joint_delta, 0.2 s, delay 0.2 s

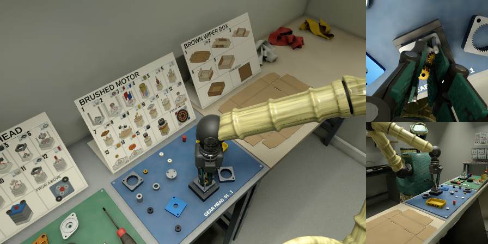R joints 155 33 38 128 -48 -60 81, 535 -129 79, 1 0 -100, -39 -92 0, 14. Torso joints 448. Camera 113 147 890, 61 -28 -74, -40 -92 1

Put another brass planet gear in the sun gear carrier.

R500500499501500501500515
